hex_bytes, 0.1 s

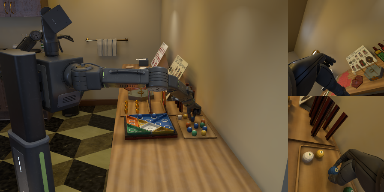R 272 571 1357, 4 100 4, 70 -5 71, 12, tips 13 21 104, 13 55 105, 5 37 58, -8 33 52, -17 32 47. L -510 209 1728, 57 76 30, -67 64 -36, 81, tips 13 10 103, 18 -89 104, 3 -90 105, -11 -90 102, -24 -88 86. Base. Camera 606, 0 31 95, 100 0 0

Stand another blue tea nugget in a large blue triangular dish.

83D7CD7637F98037E7FFF800800800800800800800800800800800800800800800800800800800800800000800800800800800800800800800800800800800800800800800800
